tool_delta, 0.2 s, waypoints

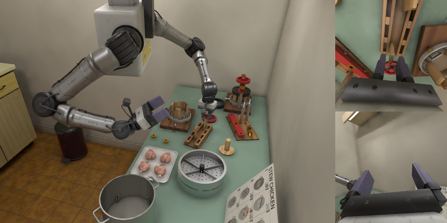R -21 500 812, 85 -49 19, 17 -9 -98, 94. L 229 825 1234, 0 100 1, -85 0 52, 27. Base. Camera 1757, 0 54 84, 100 0 0

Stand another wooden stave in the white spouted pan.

R500500500 L501500513500500500500 B500500500
